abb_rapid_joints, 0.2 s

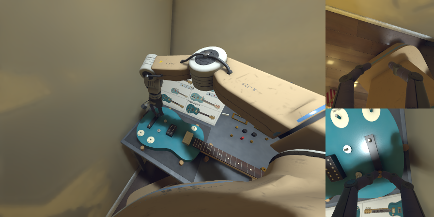R joints 93 -3 -113 48 -73 16 120, 484 -129 836, 0 0 -100, 93 38 0, 5, tips 0 -10 143, 0 11 144. L joints 16 28 -120 52 0 -21 -97, 51 332 430, 0 0 -100, 84 -54 0, 40, tips 0 28 146, 0 -28 147. Torso joints 477. Base. Head -20 49. Camera 94 -24 1344, 62 -23 -75, -34 -94 0
T_ROB_R: MoveAbsJ [92.9,-2.5,-113.1,47.6,-73.2,16.1,120.0], vmax, fine, tool0;
T_ROB_R: g_MoveTo 4.9;
T_ROB_R: Set_thumb [0.0,-10.0,143.1];
T_ROB_R: Set_index [0.0,11.5,144.3];
T_ROB_L: MoveAbsJ [16.5,27.8,-120.2,52.5,0.4,-21.3,-96.5], vmax, fine, tool0;
T_ROB_L: g_MoveTo 39.8;
T_ROB_L: Set_thumb [0.0,28.4,146.0];
T_ROB_L: Set_index [0.0,-27.9,146.5];
Set_torso [477.4];
Set_base [0.0,0.0,0.0];
Set_head [-20.1,48.6];

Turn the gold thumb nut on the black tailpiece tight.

T_ROB_R: MoveAbsJ [91.0,-2.4,-109.8,45.1,-75.2,13.1,141.7], vmax, fine, tool0;
T_ROB_R: g_MoveTo 0.0;
T_ROB_R: Set_thumb [0.0,3.2,136.8];
T_ROB_R: Set_index [0.0,-11.2,132.3];
T_ROB_L: MoveAbsJ [16.4,27.6,-120.2,52.2,0.4,-21.2,-96.5], vmax, fine, tool0;
T_ROB_L: g_MoveTo 40.0;
T_ROB_L: Set_index [0.0,-28.3,146.3];
Set_base [-0.1,-0.1,0.0];
